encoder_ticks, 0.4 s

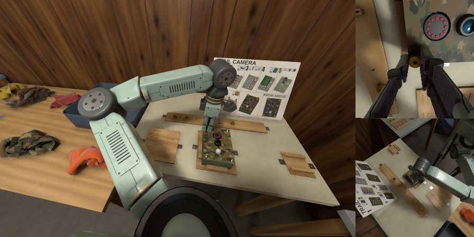R joints -53 102 72 121 70 98 24, 607 -68 81, 0 0 -100, -100 9 0, 18. Torso joints 618. Base. Camera 236 12 490, 69 10 -71, 15 -99 0
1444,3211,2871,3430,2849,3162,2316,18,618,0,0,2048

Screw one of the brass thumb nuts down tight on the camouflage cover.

1448,3202,2866,3431,2853,3174,2890,10,618,0,0,2048
